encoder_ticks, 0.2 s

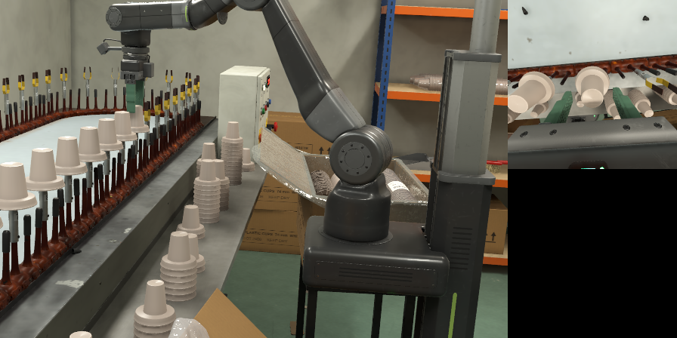R joints 17 44 51 0 85 -17, 633 -240 202, 0 0 -100, 0 -100 0, 66. Torso joints 436. Base. Camera 156 1491 454, 9 -97 -22, -99 -10 5
2238,2548,2627,2050,3020,1857,66,436,0,0,2048

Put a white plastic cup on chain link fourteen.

2249,2508,2681,2050,3006,1847,66,436,0,0,2048
